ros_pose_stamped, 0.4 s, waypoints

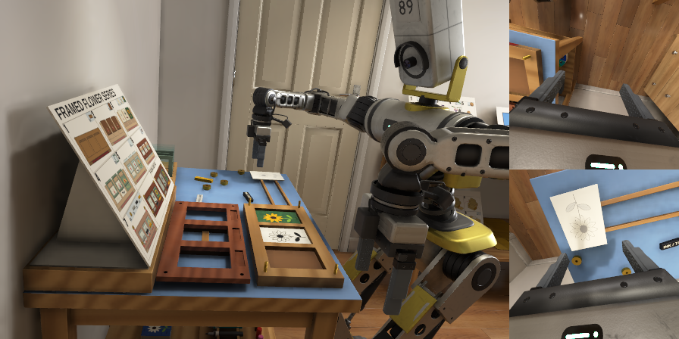R 317 -403 74, 1 0 -100, 20 98 0, 95. L 416 355 102, 0 0 -100, 25 97 0, 98. Base. Camera 783 739 403, -36 -89 -28, -93 34 10
right_pose: {position: {x: 0.3165, y: -0.4028, z: 0.0742}, orientation: {x: 0.101, y: 0.995, z: 0.001, w: 0.003}}
right_gripper: {position: 0.0949}
left_pose: {position: {x: 0.4157, y: 0.3551, z: 0.1021}, orientation: {x: 0.127, y: 0.992, z: -0.001, w: 0.000}}
left_gripper: {position: 0.0980}
base: {forward: 0.0000, left: 0.0000, turn_left: 0.000}

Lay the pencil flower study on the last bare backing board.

right_pose: {position: {x: 0.3125, y: -0.4178, z: 0.0424}, orientation: {x: 0.103, y: 0.995, z: 0.000, w: 0.001}}
left_pose: {position: {x: 0.4158, y: 0.3548, z: 0.1022}, orientation: {x: 0.127, y: 0.992, z: -0.001, w: 0.000}}
base: {forward: 0.0001, left: 0.0000, turn_left: 0.000}
